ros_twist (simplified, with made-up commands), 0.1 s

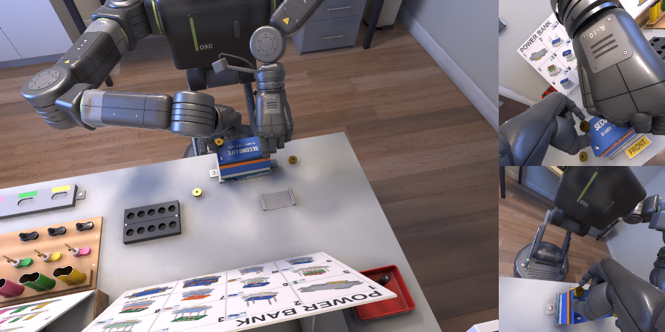R 415 -53 102, 0 0 -100, -89 45 0, 15, tips 15 26 124, 15 68 125, 6 43 74, -10 41 66, -21 39 60. L 455 52 102, 0 0 -100, -99 12 0, 15, tips 15 -26 124, 16 -68 126, 6 -44 74, -10 -41 66, -22 -39 60. Base. Camera 899 -52 669, -57 8 -82, 19 98 -3

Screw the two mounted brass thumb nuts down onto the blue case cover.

right_twist: {linear: {x: 0.008, y: -0.002, z: 0.000}, angular: {x: 0.00, y: 0.01, z: -0.08}}
right_gripper: {position: 0.009}
right_thumb: {thumb_x: 0.000, thumb_y: 0.030, thumb_z: 0.000}
right_index: {index_x: 0.000, index_y: -0.030, index_z: 0.000}
right_middle: {middle_x: 0.000, middle_y: 0.000, middle_z: 0.000}
right_ring: {ring_x: 0.000, ring_y: 0.000, ring_z: 0.000}
right_little: {little_x: 0.000, little_y: 0.000, little_z: 0.000}
left_twist: {linear: {x: 0.010, y: -0.002, z: -0.001}, angular: {x: 0.00, y: 0.00, z: -0.06}}
left_gripper: {position: 0.009}
left_thumb: {thumb_x: 0.000, thumb_y: -0.030, thumb_z: 0.000}
left_index: {index_x: 0.000, index_y: 0.030, index_z: 0.000}
left_middle: {middle_x: 0.000, middle_y: 0.000, middle_z: 0.000}
left_ring: {ring_x: 0.000, ring_y: 0.000, ring_z: 0.000}
left_little: {little_x: 0.000, little_y: 0.000, little_z: 0.000}
cmd_vel: {linear: {x: 0.000, y: 0.000}, angular: {z: 0.00}}
